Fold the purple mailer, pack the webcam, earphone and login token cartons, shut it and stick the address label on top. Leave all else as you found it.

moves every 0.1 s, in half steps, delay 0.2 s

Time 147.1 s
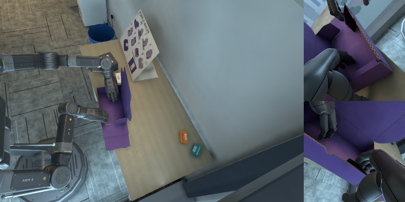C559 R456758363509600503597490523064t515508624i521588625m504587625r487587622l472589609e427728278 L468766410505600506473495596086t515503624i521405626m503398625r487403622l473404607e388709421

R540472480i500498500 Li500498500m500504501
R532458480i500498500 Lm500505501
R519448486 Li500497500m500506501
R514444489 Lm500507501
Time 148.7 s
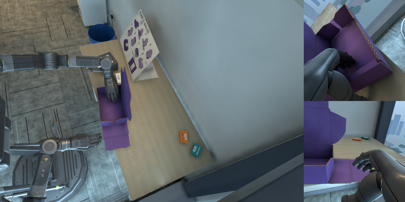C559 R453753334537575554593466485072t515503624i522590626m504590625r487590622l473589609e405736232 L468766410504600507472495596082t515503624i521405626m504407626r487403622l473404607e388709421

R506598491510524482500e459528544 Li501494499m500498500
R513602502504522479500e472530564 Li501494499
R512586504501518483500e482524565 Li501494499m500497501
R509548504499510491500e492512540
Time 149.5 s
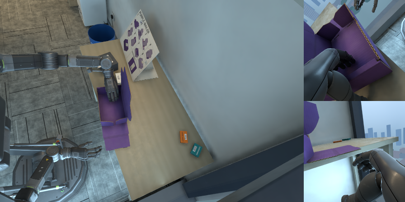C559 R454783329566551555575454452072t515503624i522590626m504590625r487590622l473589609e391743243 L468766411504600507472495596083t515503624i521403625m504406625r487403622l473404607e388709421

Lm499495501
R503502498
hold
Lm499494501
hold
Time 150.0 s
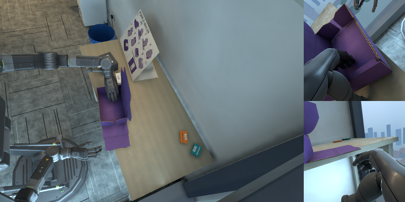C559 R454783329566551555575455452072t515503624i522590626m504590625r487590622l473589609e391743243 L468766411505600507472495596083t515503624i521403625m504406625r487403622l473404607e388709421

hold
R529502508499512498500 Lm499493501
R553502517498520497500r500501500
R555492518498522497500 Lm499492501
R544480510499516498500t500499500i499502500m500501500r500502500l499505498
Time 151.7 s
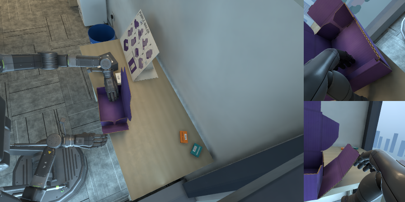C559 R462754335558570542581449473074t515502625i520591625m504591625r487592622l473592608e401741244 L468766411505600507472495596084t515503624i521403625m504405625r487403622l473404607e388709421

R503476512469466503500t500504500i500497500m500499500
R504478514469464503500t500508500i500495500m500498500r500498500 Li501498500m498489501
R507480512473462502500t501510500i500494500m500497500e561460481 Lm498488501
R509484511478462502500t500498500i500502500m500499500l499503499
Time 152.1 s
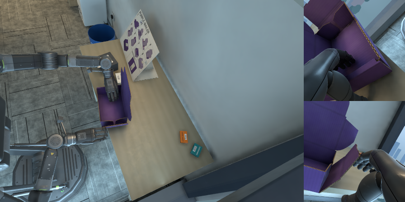C559 R462748338545581537585448509069t515505625i521588625m504590625r487591622l473589609e411736240 L468766411505600507472494596084t515503624i521403625m504405625r487403622l473404607e388709421

R508490505487476501500i500505500
Ri500506500m500501500
Ri500504500m500501500 Li500499500m498487500
R503502501500500500500
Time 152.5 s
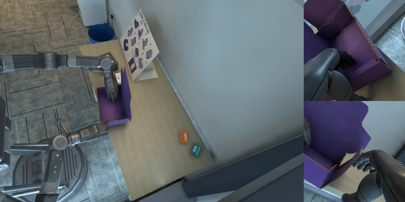C559 R462745339537586534581452534068t515506625i521588625m504589625r487590622l473589609e421729236 L468766411505600507472494596084t515503624i521403625m504405625r487403622l473404607e388709422

Ri501502500
Re486510504 Li501499500m498486500
R504502502e460530511
Ri501500500e434546519
Re423548524 Li501500500
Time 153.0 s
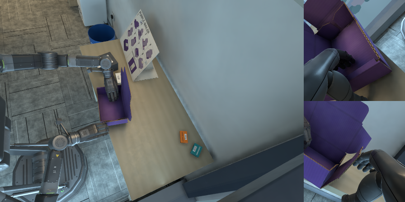C559 R462746339538586534581452534071t515504625i521591626m504589625r487590622l473589609e420729236 L467766411505600507472494596084t515503624i521403625m504405625r487403622l473404607e388709422

R504500500i500499500e420546530
Re419542536
Ri500499499e416536542
Re417530549 Lm500493501
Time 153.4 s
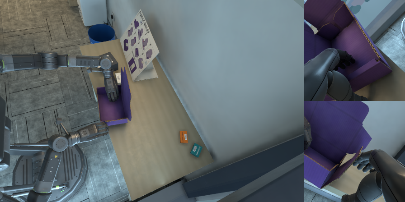C559 R462746340537586534581452534071t515504625i521591626m504589625r487590622l473589609e406738241 L468766410505600507472495596086t515503624i521404625m503400625r487403622l473404607e388709421

Re430522546 L496534498m501496501
Lm501498501
Lm501499501
Lm502500501
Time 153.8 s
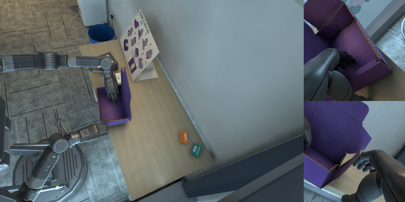C559 R462746340537586534581452534070t515504625i521589625m504589625r487590622l473589609e390745250 L468766410505600507472495596087t515503624i521404625m503397625r487403622l473404607e388709421

Ri500500501 Lm502501501
Lm502502501
R506500501498496501500 Li499498500m502503501
R507498507491482501500 Lm502504501
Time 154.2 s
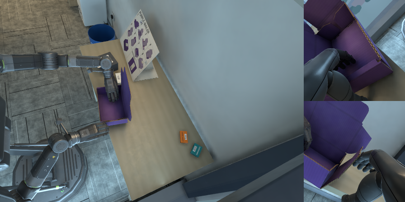C559 R462746339537586534581452534070t515504625i521589625m504589625r487590622l473589609e388745251 L468766410505600507472495596086t515503624i522405625m503398625r487403622l473404607e388709421

R509494511486464499500 Li499497500m502505501
R512492512482456502500 Lm502506501
R512490512482456502500 Li499496500
R511490514482456502500 Li499495500m502506501
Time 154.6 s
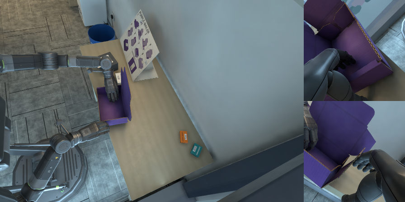C559 R463745341534588534575454546070t515504625i521589626m504589625r487590622l473589609e397743247 L468766410505600507472495596086t515503624i522406625m503399625r487403622l473404607e388709421

R511492514484456501500i500501500 Li499494500m501506501
R514496515493454500500i501500500 Lm501506501
R515502517502456499500 Li499493499m500506501
R513504510504472500500
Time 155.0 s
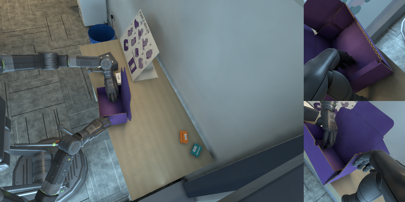C559 R464743343523592531556462573070t515504625i521589626m504589625r487590622l473589609e416733240 L468766410504600507472495596084t515503624i521406626m505402626r487403622l473404607e388709421

R508502505 Li500493498
Lm500506500
Ri500501499 Li500492497
Li500491497
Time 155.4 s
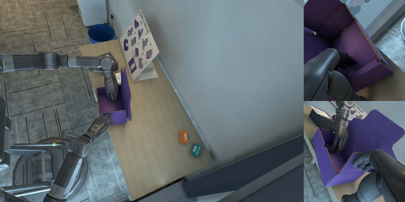C559 R466743345517592536540460583070t515504625i521588626m504589625r487590622l473590609e424727236 L468766410504600506473495596083t515503624i521406627m505403626r487403622l473404607e388709421

Lm499505500
Lm499504501
R502502503 Li500491498
hold
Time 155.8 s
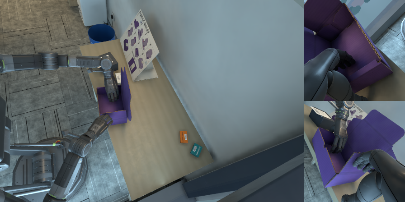C559 R466743345517592536540460583070t515504625i521588625m504589625r487590622l473590609e424727236 L468766410504600507473495596083t515503624i521405625m505404625r487403622l473404607e388709421

Ri500502501 Li501490498
Li501495499
L494532506i501499501m499501503
L494534509i500502501m499500503
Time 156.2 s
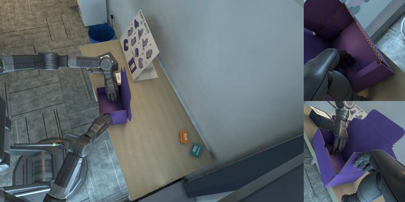C559 R466743346517592536540460583070t515504625i521589625m504589625r487590622l473590609e424727237 L468767409505600507473495596086t515503624i521398623m505407624r487403622l473404607e388709421

Re487512510 Li500503501m498499503
Re468532524 Lt501499501i500505502m498499504
Re451546539 Li500506502m498498504
Re445548548 Li500507502m498497504
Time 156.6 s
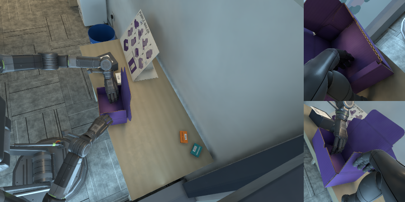C559 R466743345517592536540460583070t515504625i521589626m504589625r487590622l473590609e423728237 L468767409505600507473495596087t515503624i521396624m505407624r487403622l473404607e388709421

Ri500501499e442544555 Li500508501
Re443540561 L494536506i500508501m498496503
R504500502e442536566 Lt501499500i500508501m498496503
Re442530571 Li500508501m498495503
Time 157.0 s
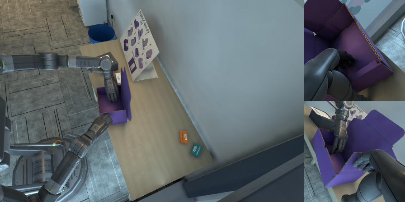C559 R465743345517592536540460583070t515504625i521589626m504589625r487590622l473590609e412737246 L468766409505600507473495596085t515503625i521399625m505406625r487403622l473404607e388709421

Re456518555 Lm498494503
R504502502i501501500 Li500508501m497493503
hold
Lm497492503
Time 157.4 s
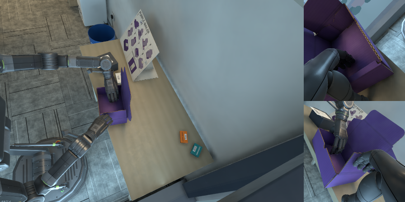C559 R465743346517592536540460583070t515504625i521589625m504589625r487590622l473590609e401743259 L468766409505600506473495596083t515502625i521403625m504407625r487403622l473404607e388709421

hold
Ri501500501 Lt500500499i501506501m497491502
R506504506500492500500t500501500i500499501m500499500 Lm497490502
R511506514502474499500e551480469 Li501505501
R517508520504460500500r500499500l500501500e576470463 Lm497489502
R521510520504454500500t500506500i500499500m500498500 Lt499501501
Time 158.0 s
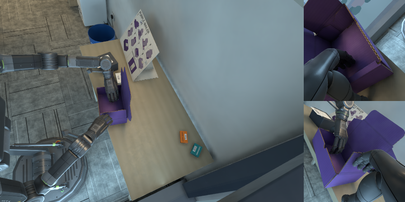C559 R465743346517592536540460583070t515504625i521589625m504589625r487590622l473590609e401743260 L468766409505600506473495596081t516502624i521405625m504406625r487403622l473404607e388709421

R522510524505458497500t501511500i500496500m500497500r500498500l500499500 Li501504502m497488502
R523514530506462491500t501517499i500493500m500495500 Li501504501
R526520535506468487500t500499500i500501500m500498500r500497500l499498500 L496536505t500499500i501504501m497487501
R529524536503470486500t499493500 L496536505t500501500i501501501m497491501
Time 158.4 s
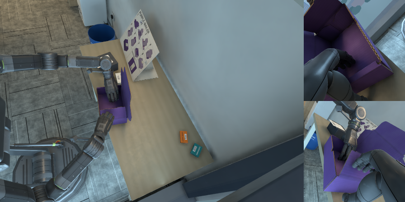C559 R468744350506590543512457589061t515510625i521584626m504587625r487589622l473590609e416737255 L468766409505600507473495596083t515504624i521405626m504406626r487403622l473404607e388709421

R531522535499474484500t499493500i500505499m500499500r500497500l500497500 Lt500496500i500501500m499497500
R536518532495480477500e539472525 Lt500491501i500503500m500501500
R537516529492488472500i500501500m500499500r500497500l500497500e539470514 Lt500486502i500506501m500503500
R541514524488494470500t500506500i500496501m500499500 Lt500503499i500500499m500499500
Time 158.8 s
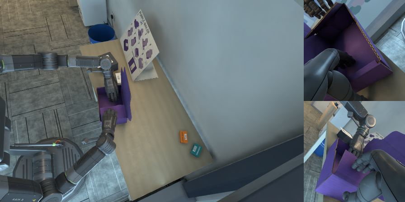C559 R474748357505588547487454588059t515510624i521583626m504585625r487586622l472587609e424732262 L468766410505600507473495596084t515503625i521404626m504404626r487403622l473404607e388709421

R538516524485496467500t501513499i500491500m500497499r500496500l500497500 Lt500508499m499498500
R531518523483498468500t502523497i500486499m500494499 Lt500511498
R521522522479502470500t502522496i500485498m500492499r500496500l500497500 Lt500505499
R512530519477506474500t499493501i500499500m500497501 Lt500501500i500501501m499498501
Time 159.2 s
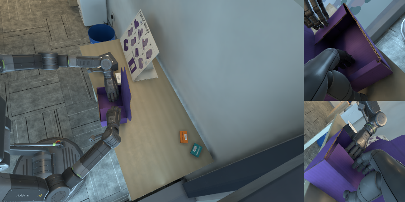C559 R481750361519589542474464589055t515513624i521584626m504583625r488583622l472584609e431727265 L468766410504600506473495596078t515497625i521403625m505405625r487403622l473404607e388709421

R503538520477508479500t498493502i500502501m500498501r500496500l500496500 Lt500499500
R499548514477510486500t498499501i500502501m500501501r500493500l500493500
R499550503478512490500t500508499i500495500l500493500 Lt500499500i500501501m499497501
R501542494482510494500m500500499
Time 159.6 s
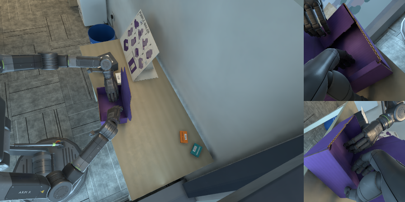C559 R485755364538588528470483594040t516521624i521574625m504577625r488579622l472581609e432726269 L468766410504600507473495596085t515504624i521404625m504405625r487403622l473404607e388709421

R500532493489506497500t502510498i500495499m500499499r500497500l500498500
Rt502509498i500496499m500498499l500499500 Lm499498502
R501510497t502509499i500496499m500498500l500499500 Lm499497502
R502508499499502503500t502508499i500496500m500498500l500499500
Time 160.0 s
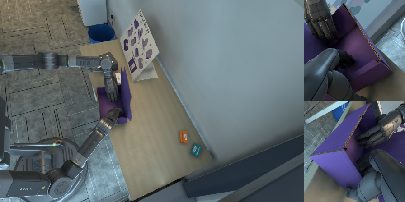C559 R485763364545588513475499597038t514522624i521573625m504577625r488572622l472573609e431726271 L468766410504600506473495596085t515503624i521403625m504404625r487403622l473404607e388709421

R502508499498500504500t502509498i500495499m500498500r500499500l500499500
R502506499499500506500t502510498i500493499m500497500r500498500l500498500
R503506498t502511498m500497500l500498500 Li501501501m499496501
R503506498t502512498i500494499m500497500r500498500l500498500
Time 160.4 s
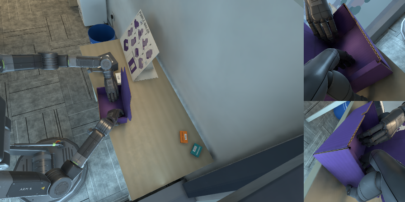C559 R485764363546588511476501597030t515527623i520570625m504574624r488570622l472572609e431726271 L468766410505600507473495596084t515503624i521404625m504405625r487403622l473404607e388709421

R503508498500500504500t503512497i500492499m500497500l500498500 Lm499495501
R503508498t503513496i500490498m500497499r500498500l500498500
R504508495t503514496i500489497m500497499r500498500l500498500 Li501502500
R503508493t503515496i500488497
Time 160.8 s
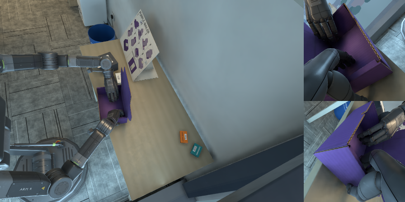C559 R485764363544589511476500597025t515529623i521569625m504570624r488568622l472570609e431726271 L468766410505600507473495596084t515503624i521403626m504404625r487403622l473404607e388709421

R505506492501500502500t503516496i500487497m500498500 L496536500
R504504491502500499500i500486497m500497500 Li500503500m498496501
R504502491503500498500t503517495i499484496m500496499r500499500l500498500
R505504492502500499500t503517494i499482495m500495499r500498500
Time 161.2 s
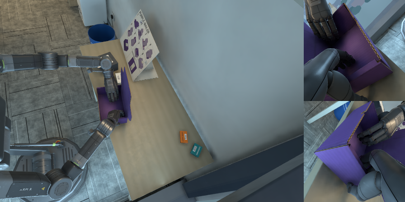C559 R486764362544589511476500597022t515532623i521569625m504568624r488566622l472568609e431726270 L468766410505600506473495596084t515503624i521403625m504404625r487403622l473404607e388709421

Rt503519493i499480494m500493498r500497499l500498500 Lm498495502
Rt503519493i500479494r500495498
Rt503520493r500495498
Rt504521492i499479494 Li501504501
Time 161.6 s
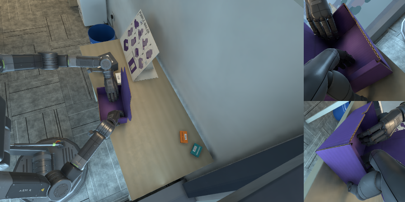C559 R486764362545588513475498597020t515534623i521569625m504568624r488565622l472566609e431727269 L468766410505600506473495596084t515503624i521403625m504404625r487403622l473404607e388709421

Rt504523491i499480494m500494498l501498500 Lm498494502
R502502496t504523490i499481493m500494498
Rt504523490i499482493m500494498r501497500l500498500
Rt504523490i499483493m500494498l500498500
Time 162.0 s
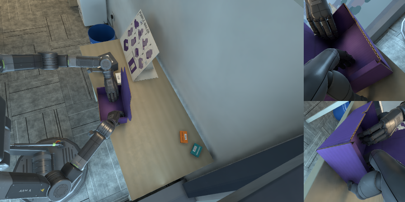C559 R486764361545588513475499597013t516536622i521564625m504564623r487563621l472566609e431727269 L468766410505600506473495596084t515503624i521404625m504405625r487403622l473404607e388709421

Ri500484495r500498500l500498500 Lm498492501
Rt505523490i500484494m500495499r500497499l500498500
R500500504t505525488i499482493m501494498r500496499l500498500
Rt505526488m501494498l500498500 Lm497491501
Rt505525489l500498500
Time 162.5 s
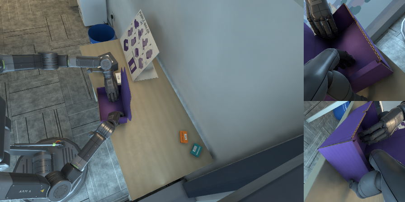C559 R486765360545588512476499597004t515540622i521559624m504560623r488560621l472561609e431727268 L468766410505600507473495596084t515503624i521404625m504405625r487403622l473404607e388709421

Rt505523489i500484493 Li501503501
Rt505522490i500485494m500495498
Rt504520492i500486495m500496499 Lm497491501
Rt504518492
Rt504517493i499487495m500497499 Lm497491501
R502502503500500500500t503515494i499489496m500498499r500498499 Li501504501
R502500503502500492500t503514495i499490496 Lm497491501
R504500502505500481500t503513495
R504500502508500474500
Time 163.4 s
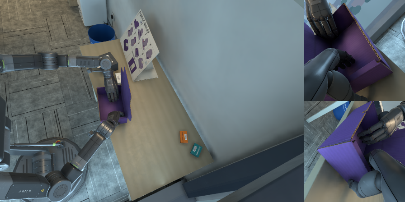C559 R486764360545588512476499597004t516539623i521558625m505559623r488559621l472560609e431727268 L468766410505600507473495596084t515503624i521403625m504404625r487403622l473404607e388709421

R504500502507502472500i499491496 Lm497490501
R506500501507502472500i499490496 Li501505501
R507502503507502472500t502516494i499489496m500497499l500499500
R507508503506500482500t502517494i499488496
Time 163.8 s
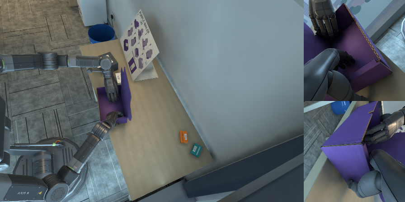C559 R486764361557581515476500597005t517539623i521558624m505559623r488559621l472560609e427730265 L468766410505600507472495596084t515503624i521403625m504404625r487403622l473404607e388709421

R506516501t501517494
R506524501501500497500i499489496
R503530501t501516494i499490496
R504530500t501518493i499492497m500499500r500499500 Li502506501
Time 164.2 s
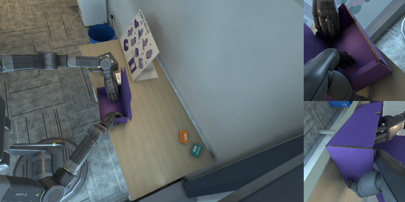C559 R486764361568572517476500597005t517538623i521557624m505559623r488559621l472559609e424732264 L468766410505600507472495596084t515503624i520403625m504404625r487403622l473404607e388709421

Rt501517493
Ri499493498
Rt502516494 Lm498489501
Rm500500499
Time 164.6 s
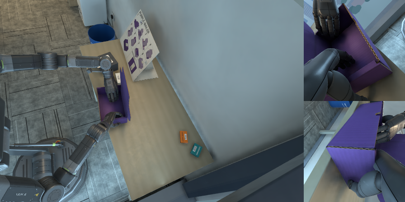C559 R486765361567572516477499597005t515538623i521557624m504559624r488559621l472559609e424732264 L468766410505600507472495596084t515503624i520403625m504404625r487403622l473404607e388709421

hold
Li503505501m498488501
R505522497m500499500 L497528502t500502500i503503501m498485500r500498500l499496498
R503506493499498498500t502517493 L496508505i503502501m498484500
R505498492496498505500i500492497 L495492503
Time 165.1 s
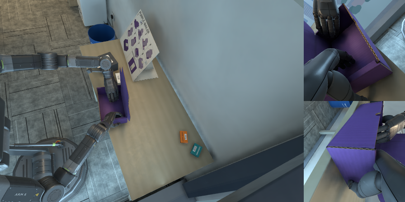C559 R486765361567573516477499597005t515538623i520557625m504559623r488559621l472559609e424732264 L468766410505600507472495596084t515503624i521404625m504405625r487403622l473404607e388709421

R506498494496498512500t502516494 L497480499i500501500m499487499
R504498495496498521500l500499500 L499462494i498498499m501501499l500498499
R504498495494500525500 L500442496i498497499m502508500
R502498496493500528500 L501430494t500499500m502508500r500501500l500499500
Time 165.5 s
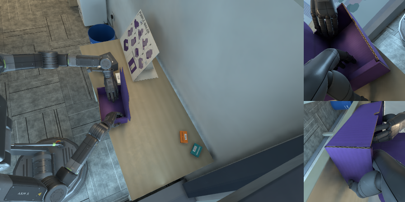C559 R487765360564576515476501597005t515539623i521558625m504559624r487559621l472559609e426731264 L467765411503600509472492596092t515505624i523405626m502391626r487401622l472403606e387709423

R501498497492500529500t502514495 L501426494m501505500
R502498499494500525500 L501428494t500498500i500501500m500505500r500502500l499500500
Rt502513495 L501428494m500505500
R510500496500496504500 L494436506t500496500i500502500m500501500
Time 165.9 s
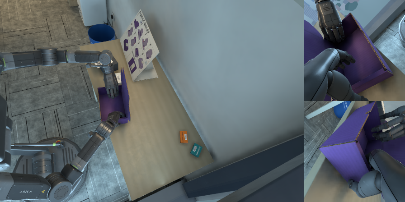C559 R487765360547588511476501597005t515539623i521559625m504559624r487559621l472559609e431726267 L467752410502599512472489596089t515504624i521403625m504398625r487402622l473402606e387705425

R531500490500488500500t501512496 L478452530t500499500i499500500m500503500
R553498486500482500500 L468468550t500501500m500502500
R562498486500478500500 L464476560i500499500
R550498490500480500500t501507498i500495498m500499500r500499500 L465476557t500501500
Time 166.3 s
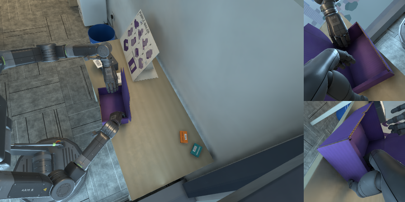C559 R489764359541590512472500596005t515539623i521559625m504559624r487559621l472558609e434723269 L466739412502599512472489596083t515501624i521405625m504402625r487403622l472402606e387701428

R528498492t500501500i500499500m500499500r500499500 L464474555
R507496496t500499500i500501500m500501500r500501500l500501500 L469478545
Rt500499500i500501500m500502500r500502500l500502500 L481486523
Rt500499500i500502500m500503500r500503500l500503500
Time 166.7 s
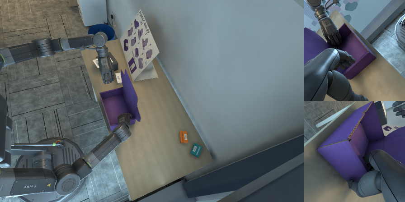C559 R500764358539590517460501592006t515538623i521559625m504560624r487559621l472558609e440717273 L459734425502599512472489596084t515503624i521404625m504403625r487403622l472402606e380698434

Rt500499500i500502500
Rm500500499
Rm500498500
Rt500495500i500503500m500501501r500503500l500504500 L499498498
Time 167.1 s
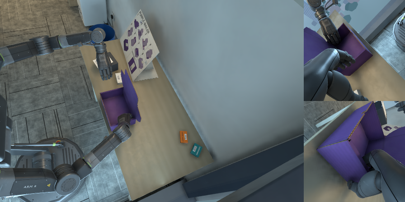C559 R500764358539590516460501592010t515537624i521562626m504562624r487562621l473561609e440717273 L457733428502599512472489596084t515503624i521404625m504404625r487403622l472402606e379697435

Rt500493500i500504500m500503501r500504500l500508500
Rt500493501m500504501
R499496498
R495484496t500495501i500503500m500504501r500503500l500503500
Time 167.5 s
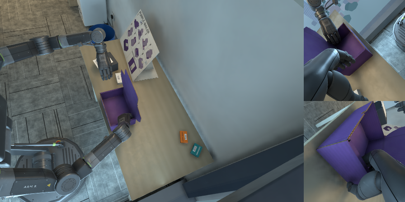C559 R500764358539590516460501592018t515531624i521565625m504564624r487565621l473567609e440717273 L457733428502599512472489596084t515503624i521404625m504404625r487403622l472402606e379697435

R486458492498500501500i500502500
R479438489499500503500t500496500i500503500m500504500r500504500l500503500
R478430488499500503500t500497500i500502500
R479432489499500503500t500496500i500503500m500503500r500503500l500503500
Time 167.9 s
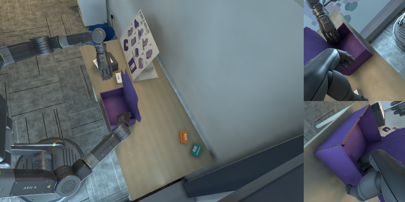C559 R498759357539591516460501592027t515526625i521568625m504568625r487568621l473571609e440717272 L457733428502599512472489596084t515503624i521404625m504404625r487403622l472402606e379697435

R479430489498500504500i500503500m500503500r500503500
R483442492
R490468495
hold
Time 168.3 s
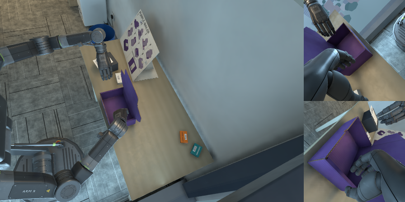C559 R493745355537592515460501592034t515522625i521572625m504572625r487572621l473574609e442715267 L457733428502599512472489596084t515503624i521404625m504404625r487403622l472402606e379697435

hold
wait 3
R498496497
R495494496
hold
